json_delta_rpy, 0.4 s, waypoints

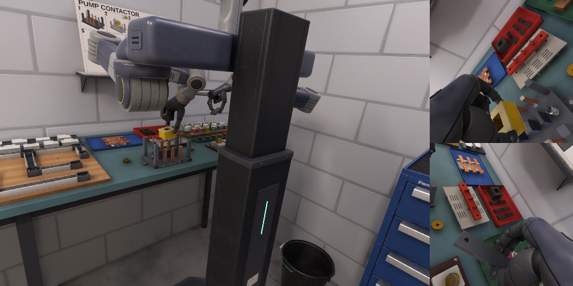R 400 -306 180, 0 1 -100, 82 58 1, 18, tips 14 29 125, 23 62 125, 6 63 125, -10 43 56, -22 42 51. L 338 -22 133, 1 22 -98, -100 4 0, 28, tips 17 -17 124, 16 -76 125, 6 -45 63, -10 -43 56, -22 -42 51. Base. Camera -472 450 390, 71 -63 -31, -63 -77 9

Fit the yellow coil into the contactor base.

{"right": {"position": {"x": 0.4, "y": 0.5, "z": 1.1}, "rotation": {"roll": 0.0, "pitch": 0.0, "yaw": -0.1}, "grip": 0.04, "thumb": {"thumb_x": 2.0, "thumb_y": 26.0, "thumb_z": -9.0}, "index": {"index_x": -2.7, "index_y": -14.5, "index_z": -5.6}, "middle": {"middle_x": -0.3, "middle_y": -12.2, "middle_z": -4.9}, "ring": {"ring_x": -0.2, "ring_y": -0.2, "ring_z": -0.1}, "little": {"little_x": 0.3, "little_y": 0.0, "little_z": -0.1}}, "left": {"position": {"x": -6.1, "y": -0.3, "z": -38.1}, "rotation": {"roll": 0.0, "pitch": 0.1, "yaw": 2.6}, "grip": 0.14, "thumb": {"thumb_x": 1.8, "thumb_y": -29.4, "thumb_z": -7.5}, "index": {"index_x": 3.4, "index_y": 29.1, "index_z": -8.1}, "middle": {"middle_x": 0.0, "middle_y": 0.0, "middle_z": -0.1}, "ring": {"ring_x": -0.2, "ring_y": 0.2, "ring_z": -0.2}, "little": {"little_x": 0.4, "little_y": 0.0, "little_z": -0.1}}, "base": {"forward": -0.1, "left": 0.0, "turn_left": 0.0}}
